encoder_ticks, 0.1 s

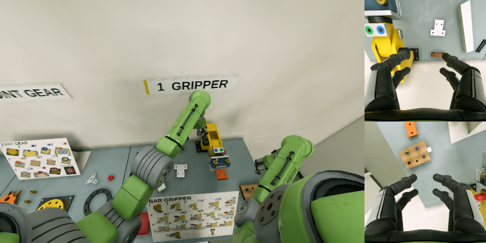R joints 50 -43 92 59 52 -137 -68, 300 -457 1021, 0 0 -100, 35 94 0, 32, tips 18 -24 147, 18 24 147, -18 24 147, -18 -24 146. L joints -36 19 76 10 49 -132 -8, 502 -115 1106, 0 0 -100, 5 100 0, 68, tips 18 42 147, 18 -42 147, -18 -41 146, -18 42 147. Torso joints 838. Base. Camera 110 -10 1681, 65 -6 -76, -9 -100 0
2612,1559,3092,2714,2634,492,1279,32,18,-24,147,18,24,147,-18,24,147,-18,-24,146,1635,2261,2916,2160,2603,542,1960,68,18,42,147,18,-42,147,-18,-41,146,-18,42,147,838,0,0,2048

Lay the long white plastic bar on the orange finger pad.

2613,1558,3092,2715,2634,492,1278,32,18,-24,147,18,24,147,-18,24,146,-18,-24,146,1686,2188,2935,2199,2575,571,1932,68,18,42,147,18,-42,147,-18,-42,146,-18,42,147,838,0,0,2048
